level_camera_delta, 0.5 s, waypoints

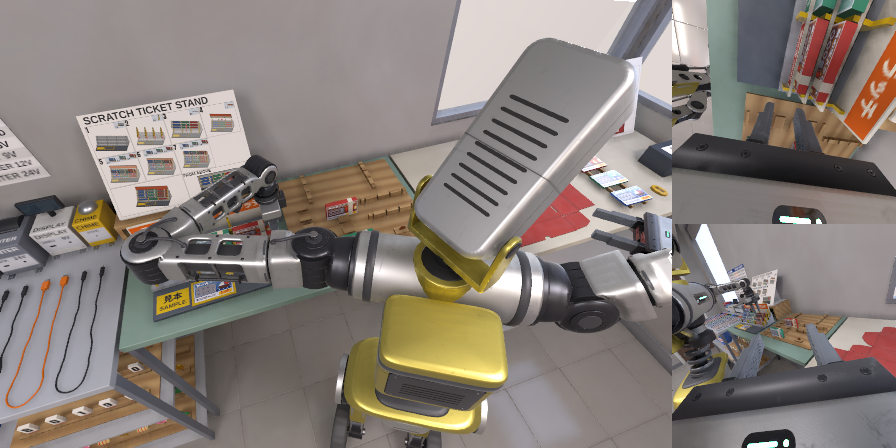R 559 556 474, -87 0 49, 49 0 87, 60. L -200 691 615, -4 99 9, -32 -10 94, 28. Base. Camera 852, -2 75 66, 100 3 0

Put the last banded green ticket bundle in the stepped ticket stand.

R500500500 L693538522491502496503
